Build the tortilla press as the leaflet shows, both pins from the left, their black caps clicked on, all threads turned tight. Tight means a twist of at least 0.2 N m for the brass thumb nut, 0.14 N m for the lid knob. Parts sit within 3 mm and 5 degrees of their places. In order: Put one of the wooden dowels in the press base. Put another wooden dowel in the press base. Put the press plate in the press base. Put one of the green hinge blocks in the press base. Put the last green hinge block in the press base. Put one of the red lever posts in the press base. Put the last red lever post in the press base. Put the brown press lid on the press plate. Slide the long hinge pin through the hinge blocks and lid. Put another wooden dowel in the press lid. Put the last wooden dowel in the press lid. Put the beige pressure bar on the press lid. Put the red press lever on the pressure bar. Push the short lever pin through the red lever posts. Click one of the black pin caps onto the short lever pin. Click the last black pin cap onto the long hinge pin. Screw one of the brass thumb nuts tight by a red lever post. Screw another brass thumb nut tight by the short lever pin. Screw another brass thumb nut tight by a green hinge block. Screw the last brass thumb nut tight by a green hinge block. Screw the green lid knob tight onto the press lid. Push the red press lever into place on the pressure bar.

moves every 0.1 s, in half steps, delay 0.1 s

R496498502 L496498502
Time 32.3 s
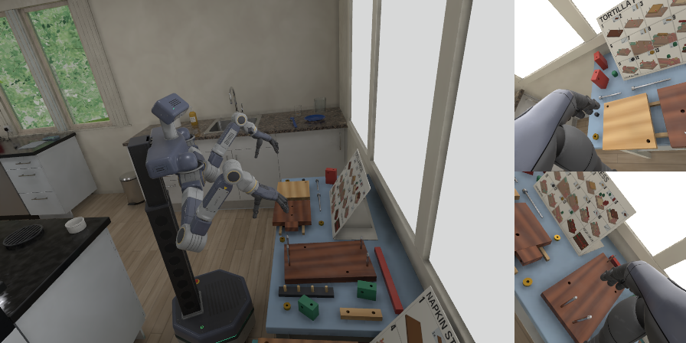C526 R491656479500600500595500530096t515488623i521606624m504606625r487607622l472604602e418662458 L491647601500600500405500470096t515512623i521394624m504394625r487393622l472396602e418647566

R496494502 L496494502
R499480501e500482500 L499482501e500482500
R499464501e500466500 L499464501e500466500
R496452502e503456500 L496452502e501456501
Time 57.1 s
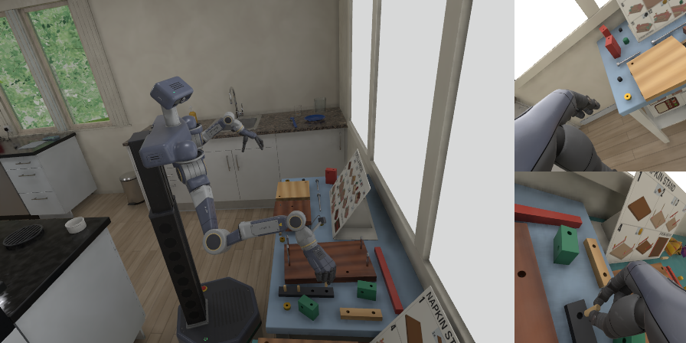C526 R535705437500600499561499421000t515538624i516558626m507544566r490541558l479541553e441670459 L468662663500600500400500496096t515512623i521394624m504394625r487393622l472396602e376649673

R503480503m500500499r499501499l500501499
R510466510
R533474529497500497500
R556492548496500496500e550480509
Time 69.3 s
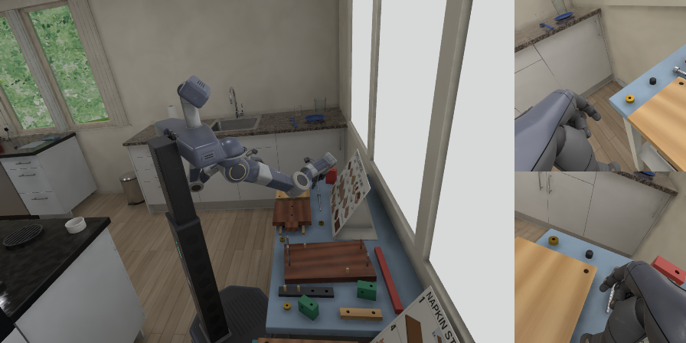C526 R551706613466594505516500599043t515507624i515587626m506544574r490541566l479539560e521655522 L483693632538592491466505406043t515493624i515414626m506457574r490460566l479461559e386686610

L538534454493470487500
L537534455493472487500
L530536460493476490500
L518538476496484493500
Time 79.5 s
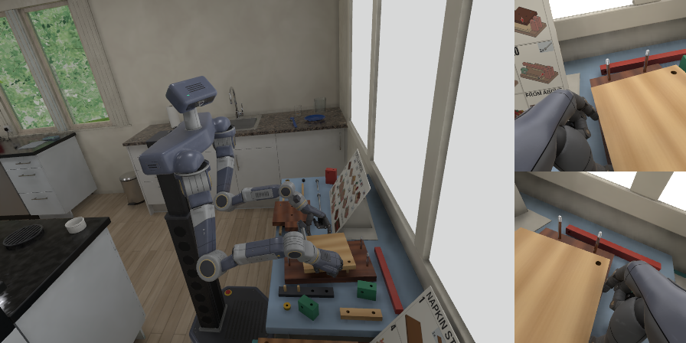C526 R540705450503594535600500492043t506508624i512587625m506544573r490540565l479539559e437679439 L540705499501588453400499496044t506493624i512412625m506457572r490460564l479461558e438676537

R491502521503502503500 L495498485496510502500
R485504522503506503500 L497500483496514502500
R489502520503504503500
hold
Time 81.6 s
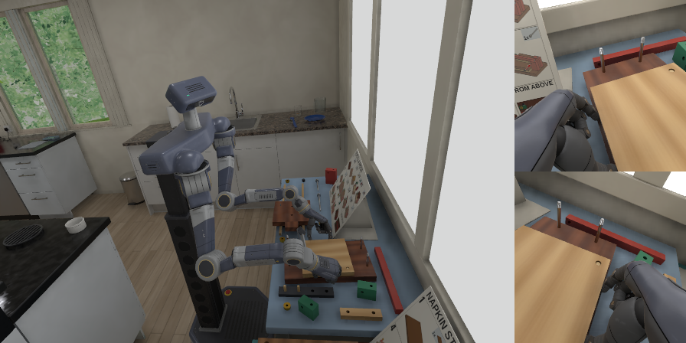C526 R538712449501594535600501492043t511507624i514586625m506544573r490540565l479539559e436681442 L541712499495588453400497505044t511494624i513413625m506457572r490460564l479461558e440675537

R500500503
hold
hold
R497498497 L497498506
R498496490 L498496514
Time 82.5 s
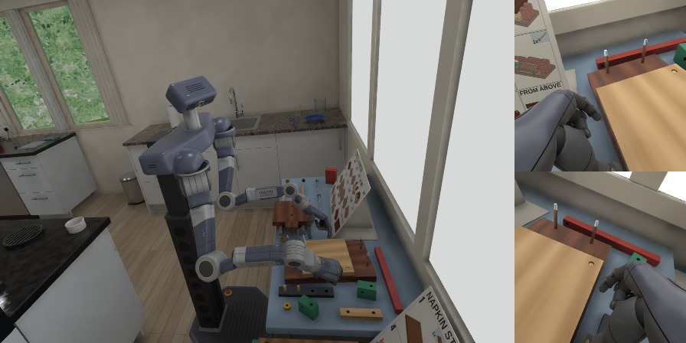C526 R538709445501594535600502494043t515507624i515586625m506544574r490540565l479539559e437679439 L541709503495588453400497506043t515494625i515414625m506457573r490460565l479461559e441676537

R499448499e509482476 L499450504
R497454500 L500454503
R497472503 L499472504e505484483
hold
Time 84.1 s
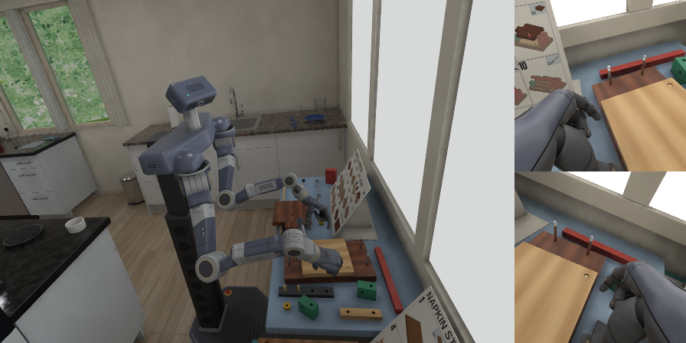C526 R538698445501594535600502494043t515507624i515586625m506544575r490540566l478539559e438676435 L541698503495588454400497506044t515493625i515413625m506457574r490460566l478461559e442672533

R497464500e501464499 L497464503e501464499
R497454503e503458497 L497454503e503458497
R497448503e504456496 L497448503e504454496
R499450501e504456498 L499452501e504456496
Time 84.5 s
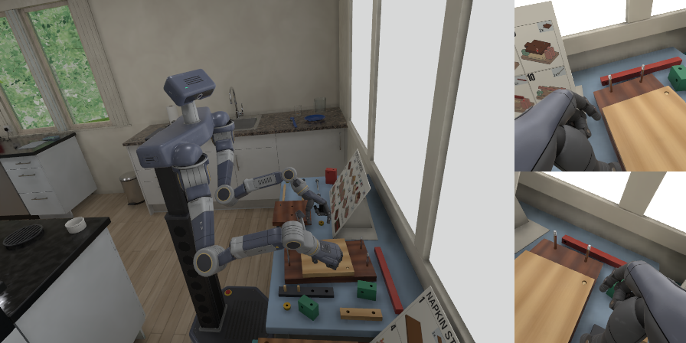C526 R538690445501594535600502494043t515507624i515586625m506544575r490540566l478539559e439669434 L541690504495588453400497506044t515493625i515413625m506457574r490460566l478461559e442665532

R499454501e503458500 L499456501e503458500
R499458501e501458499 L499458501e503458500
R497458503e501458499 L497458503e501458499
R497460503e500460500 L497462503e500460500
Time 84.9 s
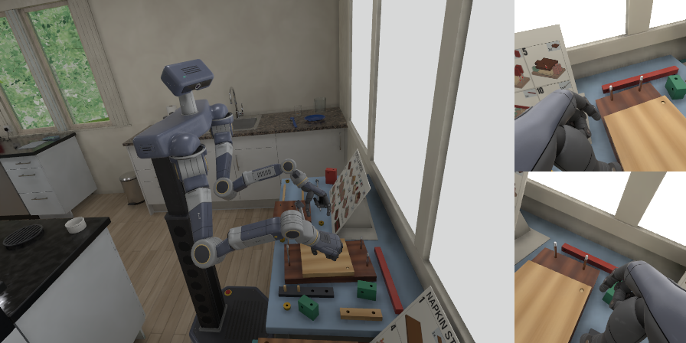C526 R538679445501594535600502494043t515507624i515586625m506544575r490540566l478539559e439657434 L541679504495588454400497506044t515493625i515413625m506457574r490460566l478461559e442653532

R497460503e503460500 L497462503e501460501
R499458501e503458500 L497460503e503460500
R500458503e503458500 L499458501e503458500
R500456503e501456499 L499456501e501458499
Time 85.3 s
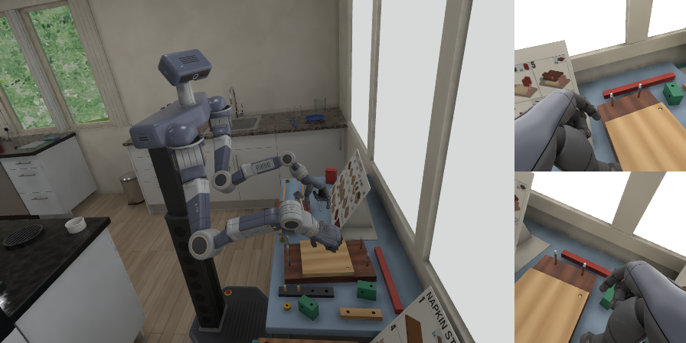C526 R538671445501594535600502494043t515507624i515586625m506544575r490540566l478539559e439651434 L541671504495588453400497506044t515493625i515413625m506457574r490460566l478461559e442647532

R497460503e501458499 L497458503e501458499
R497460503e500460500 L497460503e501460499
R497460503e501460501 L497462503e503460500
R497458503e503458500 L499460501e503460500
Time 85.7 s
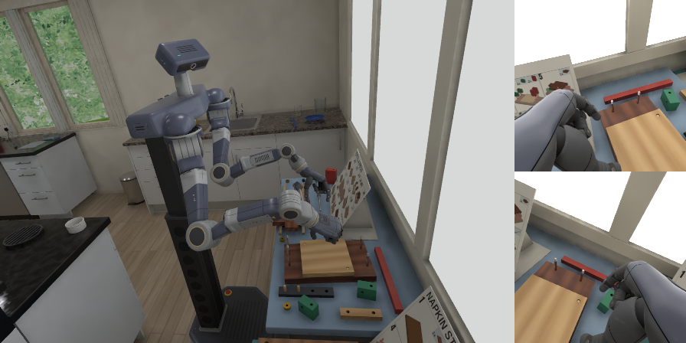C526 R538662445501594535600502494043t515507624i515586625m506544575r490540566l478539559e439642434 L541662503495588453400497506044t515493625i515413625m506457574r490460566l478461559e442638532

R497464503e501460501 L499464501e501460501
R499474501e500466503 L499474504e500468503
R499488501e500482503 L497488503e500482503
R497496503
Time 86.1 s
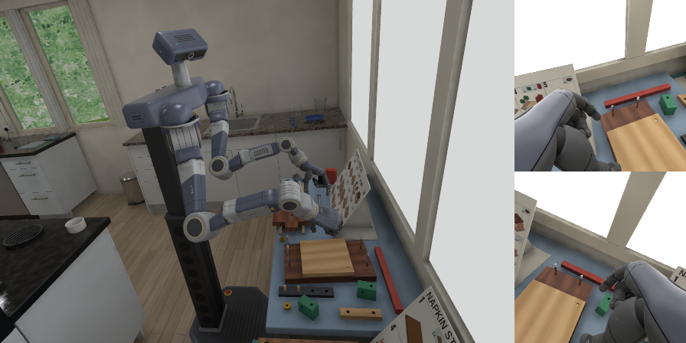C526 R538656445501594535600502494043t515507624i515586625m506544575r490540566l478539559e439633435 L541656504495588454400497506044t515493625i515413625m506457574r490460566l478461559e442630533

hold
hold
hold
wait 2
L493502504499500501500
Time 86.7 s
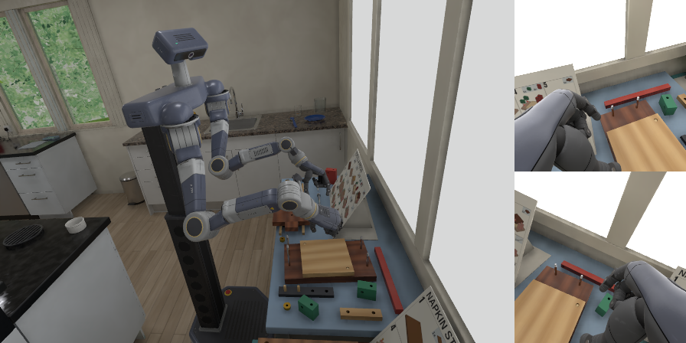C526 R538656445501594535600502494043t515507624i515586625m506544575r490540566l478539559e438633435 L541656503495588454400497506044t515493625i515413625m506457574r490460566l478461559e442629533

L487508505
L480514503497498503500e489516517
L475520503493498504500e484522526
L470524505493498504500e481524532
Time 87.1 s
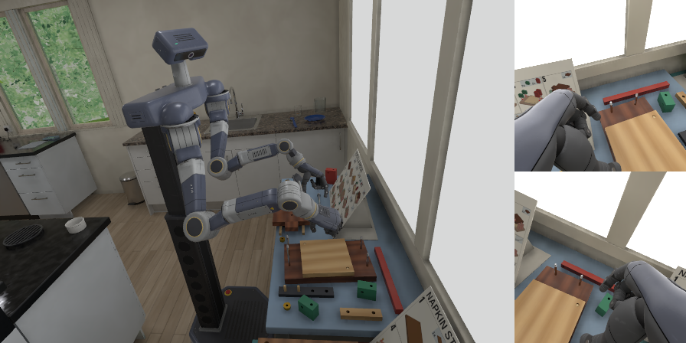C526 R538656445501594535600502494043t515507624i515586625m506544575r490540566l478539559e438633435 L537659504493587451400495506044t515493625i515413625m506457574r490460566l478461559e439632536

L468526508494498506500e478526537
L464528512493498507500e478530546
L461526515490496507500e477532556
L462524519490496507500e479532563
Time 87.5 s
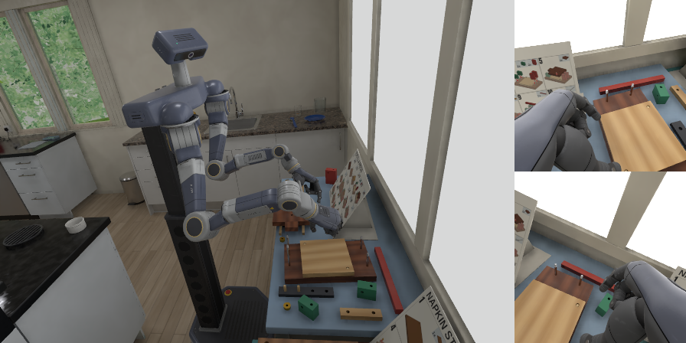C526 R538656445501594535600502494043t515507624i515586625m506544575r490540566l478539559e438633435 L531665505490584447400491504044t515493625i515413625m506457574r490460566l478461559e435637543

L465520522490498507500e485530571
L468514525489498506500e489530578
L474506528489496506500e496528585
L481502532489496506500e506524589
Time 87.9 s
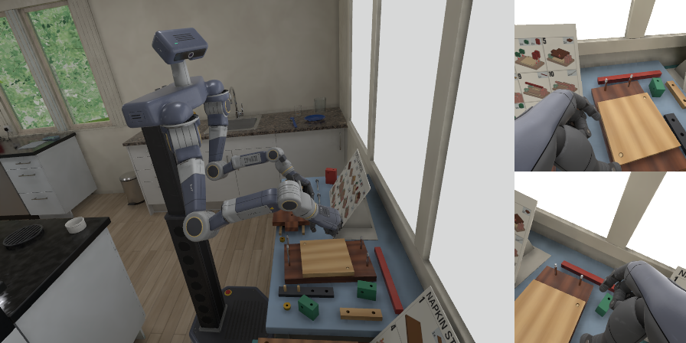C526 R538656445501594535600502494043t515507624i515586625m506544575r490540566l478539559e438633435 L524669510488579440401486502044t515493625i515413625m506457574r490460566l478461559e431645565

L491500536490496504500e516518593
L500494538492496503500e526512594
L507484537493496502500e536506595
L508474530493498502500e545498595
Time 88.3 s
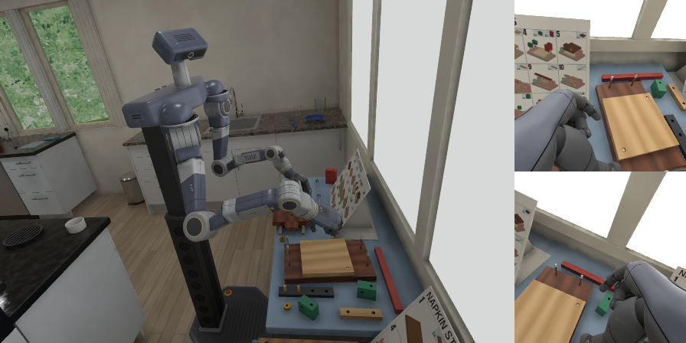C526 R538656445501594535600502494043t515507624i515586625m506544575r490540566l478539559e439633435 L523668516488575435401484500044t515493625i515413625m506457574r490460566l478461559e434648580

L506480520e556490592
L503496508503504503500e566484588
L504506501509508503500e578476577
L508506497511508503500e585468564
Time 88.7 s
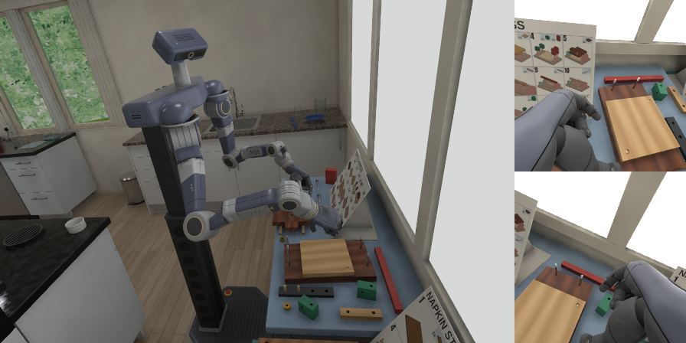C526 R538656445501594535600502494043t515507624i515586625m506544575r490540566l478539559e438633435 L525665519485575435402482501044t515493625i515413625m506457574r490460566l478461559e446646600

L514498494511506500500e588462553
L518490487508504497500e590458542
L521482481507504496500e590454530
L521474478506504494500e585452518
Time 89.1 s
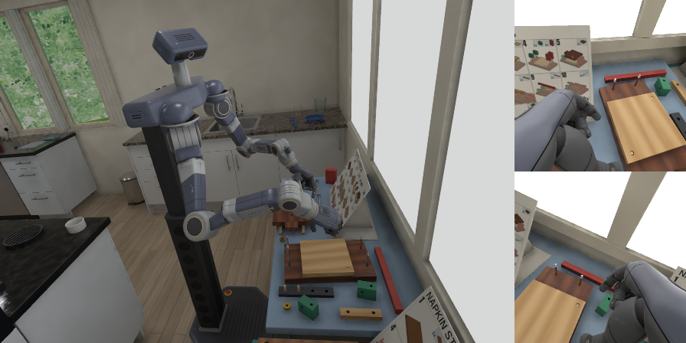C526 R538656445501594535600502494043t515507624i515586625m506544575r490540566l478539559e438633435 L530664517483580442402483504044t515493625i515413625m506457574r490460566l478461559e470636613

L523470475504502493500e581450508
L522466471503502494500e575450500
L519466468503504494500e568452493
L518474470504502493500e560456486
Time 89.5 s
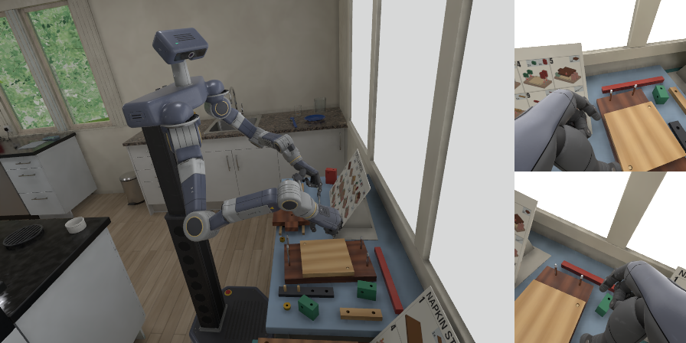C526 R538656445501594535600502494043t515507624i515586625m506544575r490540566l478539559e438633435 L534658511485582445401486506044t515493625i515413625m506457574r490460566l478461559e483628613

L519486474507502490500e553458482
L519496480510502490500e546462480
L518500484510500490500e536470479
L514502488508500491500e526478481
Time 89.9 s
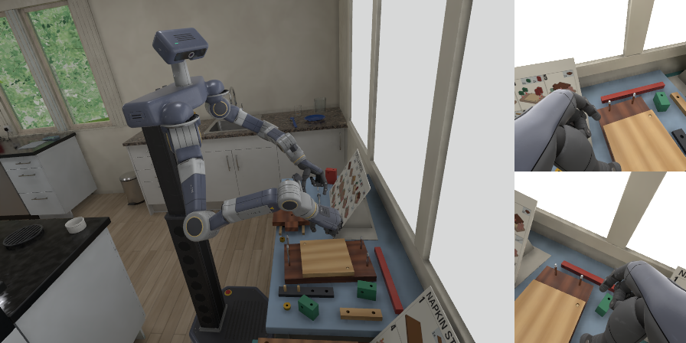C526 R538656445501594535600502494043t515507624i515586625m506544575r490540566l478539559e438633435 L540656505491587451400494507044t515493625i515413625m506457574r490460566l478461559e497617609

L510500493507500493500e518484487
L506498497e511490491
L500498500500500497500e506496497
Le501500499
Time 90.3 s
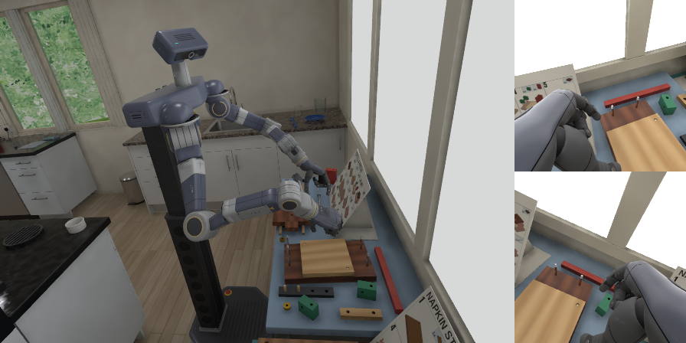C526 R538656445501594535600502494043t515507624i515586625m506544575r490540566l478539559e438633435 L541656504494588453400497506044t515493625i515413625m506457574r490460566l478461559e499615607

hold
L497498503500500500500
hold
R499504501 L499504501
R499514501e503514497 L499514501e501516499
R497528503e503528497 L496528502e501530499
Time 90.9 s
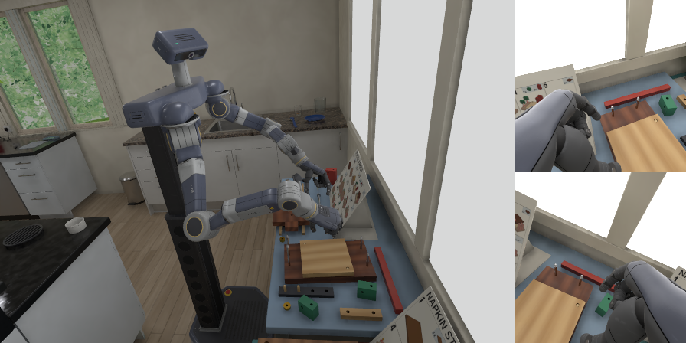C526 R538656445501594535600502494043t515507624i515586625m506544575r490540566l478539559e438633435 L542657504494588453400497506044t515493625i515413625m506457574r490460566l478461559e499615607

R497538503e501538499 L497538503e501540499
R499544501e501542501 L499546501e499544499
R499552501e502544504 L499552501e497548497
R497546503e501542501 L499546501e499544499
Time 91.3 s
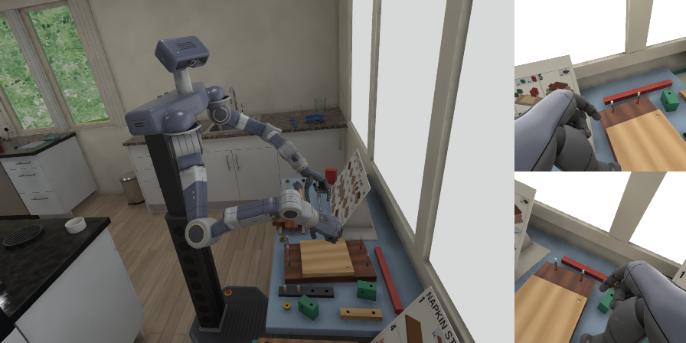C526 R538665445501594535600502494043t515507624i515586625m506544575r490540566l478539559e438641435 L541665504494588453400497506044t515493625i515413625m506457574r490460566l478461559e499623607

R497540503e501540499 L497540503e501540499
R497538500e504540498 L497538503e501540499
R499538501e503540500 L497540503e501540499
R497536503e504538498 L499538501e501538499
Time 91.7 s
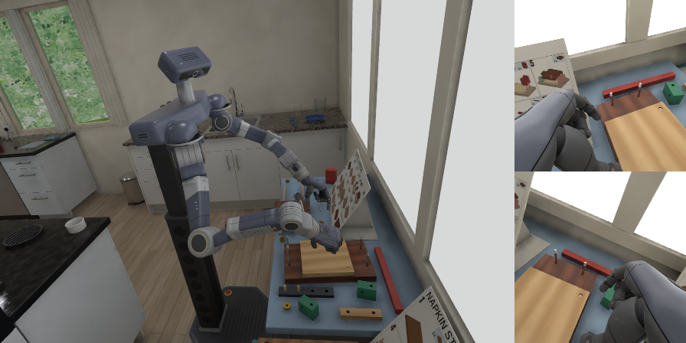C526 R538675445501594535600502494043t515507624i515586625m506544575r490540566l478539559e438651435 L541675504494588453400497507044t515493625i515413625m506457574r490460566l478461559e498633607

R499536501e503538497 L499538501e501538499
R499538501e503538497 L499538501e501540499
R499538501e503540500 L499538501e501540499
R497538503e503540500 L499538501e501540499
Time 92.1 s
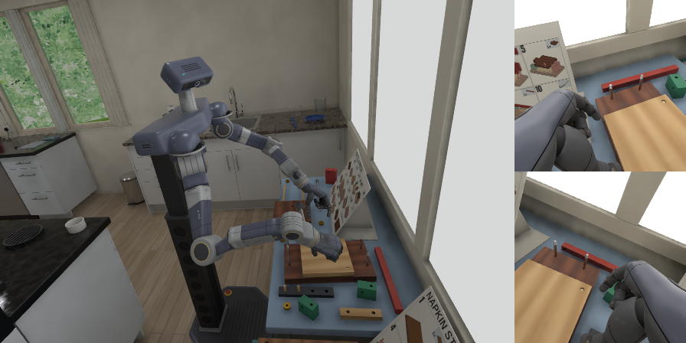C526 R538683445501594535600502494043t515507624i515586625m506544575r490540566l478539559e438659435 L541684504494588453400497507044t515493625i515413625m506457574r490460566l478461559e498642607

R497540503e501540499 L497538503e501540499
R499540501e501540499 L497540503e501540499
R497536500e503540497 L499538501e501540499
R499532501e504538496 L499534501e504538498
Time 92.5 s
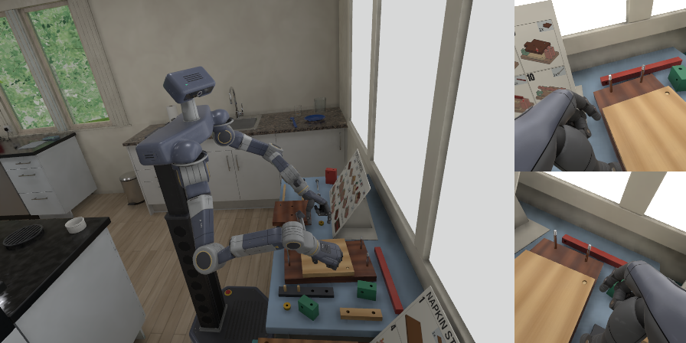C526 R538693445501594535600502494043t515507624i515586625m506544575r490540566l478539559e438668435 L541693504494588453400497506044t515493625i515413625m506457574r490460566l478461559e498651607

R499526501e506534494 L497526500e506532500
R497514503e504522496 L496514502e503520500
L497504503
hold
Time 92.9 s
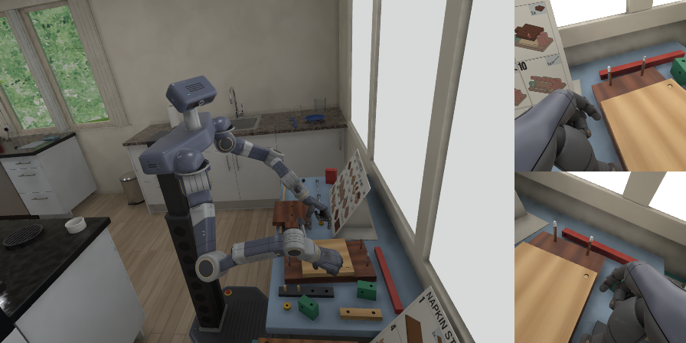C526 R538698445501594535600502494043t515507624i515586625m506544575r490540566l478539559e438676435 L541699504494588453400497506044t515493625i515413625m506457574r490460566l478461559e499658607

hold
hold
hold
R499500501i500501500
Rt500496501i501506501m499501507
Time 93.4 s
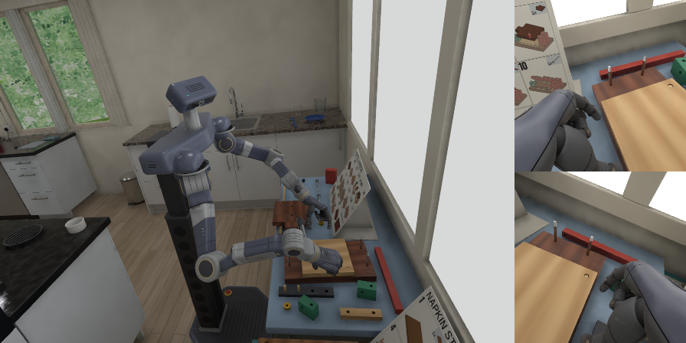C526 R538698445501594535600502494043t515507624i515586625m506544575r490540566l478539559e438676435 L541699504494588453400497506044t515493625i515413625m506457574r490460566l478461559e499658607

Rt500493501i504511501m499509530
Rt500486500i506516499m499536547
Rt501490500i506510499m501558541
Rt501493499m501552520
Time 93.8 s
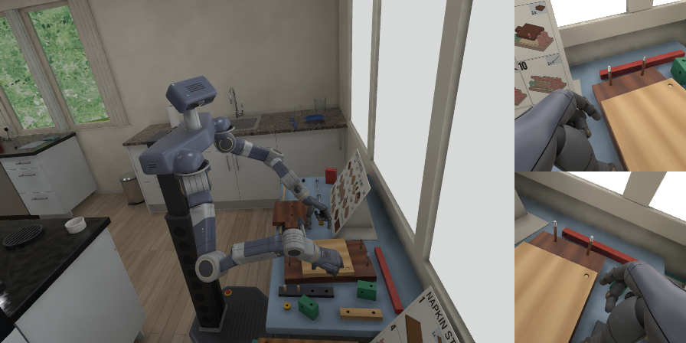C526 R538698445501594535600502494080t515494625i521603625m505575622r490540566l478539559e438676435 L541699504494588453400497506044t515493625i515413625m506457574r490460566l478461559e499658607

Rt500494498i503503499m501529503
Rm500511499
hold
Rm500502500
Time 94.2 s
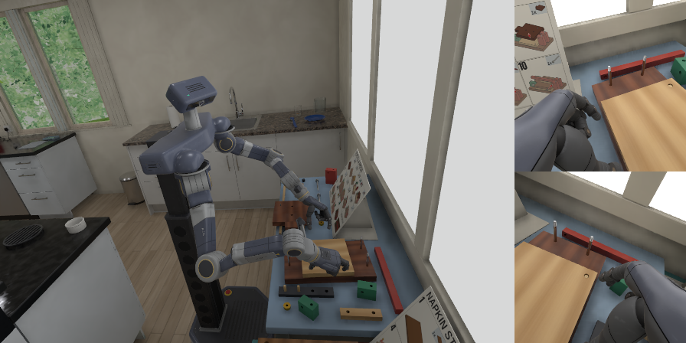C526 R538698445501594535600502494096t515488623i524603625m506606625r490540566l478539559e438676435 L541699504494588453400497506044t515493625i515413625m506457574r490460566l478461559e499658607

R501498501t500509501i500497500m500496500 L499498504
R518500495494504500500t500510502i500490500m500488500 L495492523503502500500
R538500486486510500500t500509501 L493482545507504498500
R559498479479516502500i500502499m500501500 L489474570508504497500e487478554
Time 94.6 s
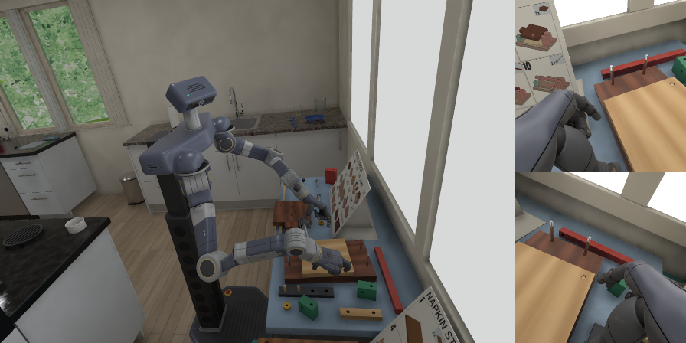C526 R541699444501595532600502492086t515496624i523595627m506598626r490540566l478539559e440675434 L541698507494589455400497507044t515493625i515413625m506457574r490460566l478461559e499657608

R574500474475520503500t500504500i500506499m500503500r500500499l501500499 L487468587511506497500e480470570
R581500473472520504500t500501500i500499500m500499500r500499500l501500500 L487466595513506498500e475464576
R581500473472520504500r500500499l500500499 L485466597513506498500e469460576
R577504474473520502500 L484466598514508497500e464458573
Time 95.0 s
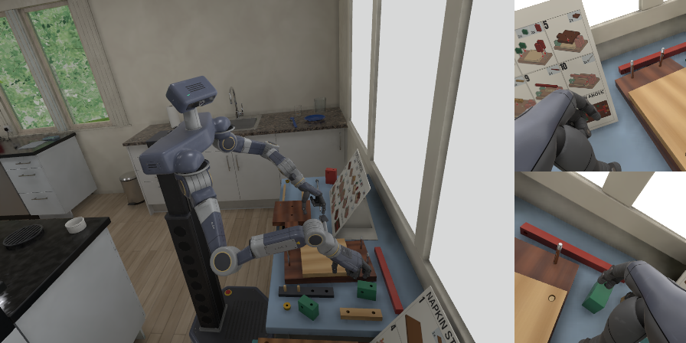C526 R560699436501599512597502476081t515500624i524595626m506596626r490540566l479539559e457665430 L539690529495593464401499511044t515493625i515413625m506457574r490460566l478461559e493649626

R566508477477518501500t500501500m500498500r500500501l500500501 L485466597514508497500e458454570
R538520486486512500500t500502500i500501500m501500500r500500501l500500501 L484466595513508498500e452452568
R514528494r500500499l501500500 L484464595513506498500e448450564
R499522499497502500500m500499500r500501500 L484464595514506497500e442448561
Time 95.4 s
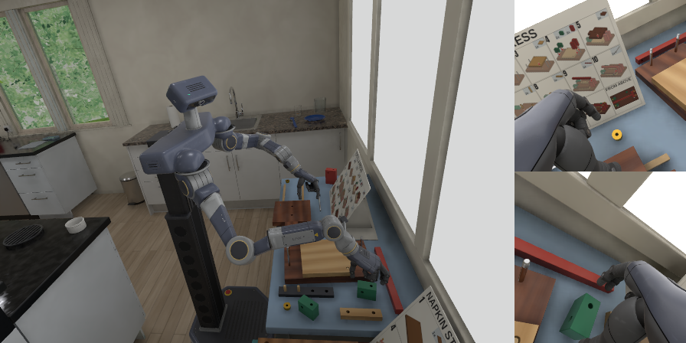C526 R569703432500600501595501467079t515501624i524594626m506595626r490540566l478539560e466660432 L536684547495596472401500516044t515493625i515413625m506457574r490460566l478461559e485642638

Rt500499500i500499500m500498500r500500501l501500500 L485464594514506497500e439448552
R497500500r500500501l500500501 L487466595513508498500e432452546
L487466595513508498500e427450541
L487466595511506497500e423454534
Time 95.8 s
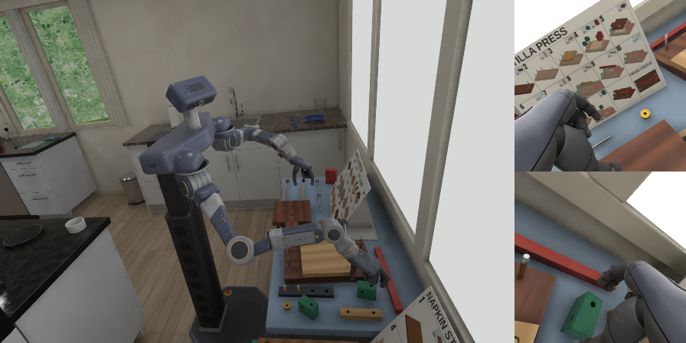C526 R569704432500600500594500467078t515500624i524594626m507594626r490540566l479539560e466661433 L534676569496598482402500521044t515493625i515413625m506457574r490460566l478461559e471631651

L484466595513506495500e420460526
L484466595514506497500e423462520
L485466594513506498500e431466512
L487466592513508498500e431474509
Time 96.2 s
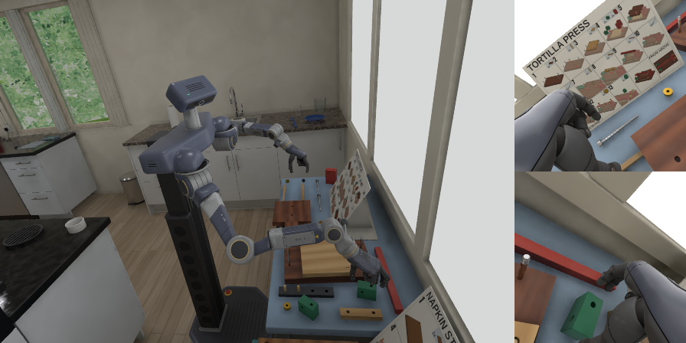C526 R569705432500600500594500467079t515500624i524594626m507593626r490540566l479539560e466661433 L531669590498600491403501525044t515493625i515413625m506457574r490460566l478461559e453622657

L487468587513508498500e442480503
L488476568510504498500e455486501
L491484547507502498500
L496490524504502498500
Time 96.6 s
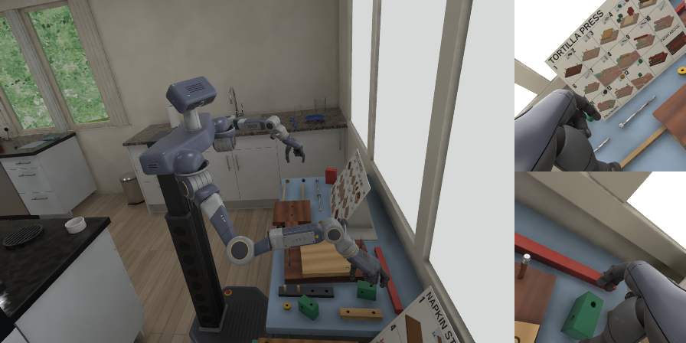C526 R569704432500600500594500467079t515500624i524594626m507593626r490540566l479539560e466661433 L529663608500600499404500530044t515493625i515413625m506457574r490460566l478461559e438617658

hold
hold
hold
hold
